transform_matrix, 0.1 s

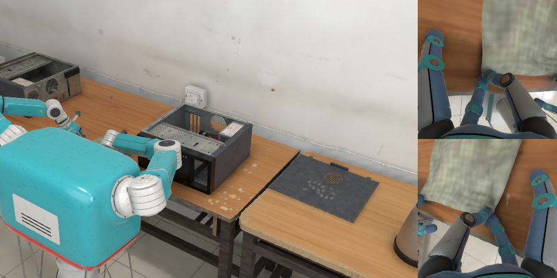R 454 241 18, 43 48 -77, -48 -60 -64, 0, tips 0 -4 124, 75 0 122, 0 8 125, -75 0 122. L 447 408 23, 35 -25 -90, 74 -51 43, 0, tips 0 4 124, 77 0 122, 0 -5 128, -75 0 122. Camera -761 -968 1137, 73 44 -52, 53 -85 3
right matrix: 0.765 -0.477 0.432 0.454 -0.643 -0.599 0.477 0.241 0.031 -0.643 -0.765 0.018; gripper: 0.000; thumb: 0.000 -0.004 0.124; index: 0.075 0.000 0.122; middle: 0.000 0.008 0.125; ring: -0.075 0.000 0.122
left matrix: 0.573 0.741 0.351 0.447 0.820 -0.513 -0.254 0.408 -0.008 0.433 -0.901 0.023; gripper: 0.000; thumb: 0.000 0.004 0.124; index: 0.077 0.000 0.122; middle: 0.000 -0.005 0.128; ring: -0.075 0.000 0.122

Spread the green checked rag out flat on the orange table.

right matrix: 0.773 -0.425 0.471 0.458 -0.629 -0.606 0.486 0.240 0.079 -0.672 -0.736 0.032; thumb: 0.000 0.007 0.119; index: 0.076 0.000 0.122; middle: 0.000 -0.009 0.115
left matrix: 0.573 0.732 0.370 0.452 0.820 -0.508 -0.265 0.408 -0.006 0.455 -0.891 0.038; thumb: 0.000 -0.008 0.118; index: 0.076 0.000 0.122; middle: 0.000 0.017 0.116
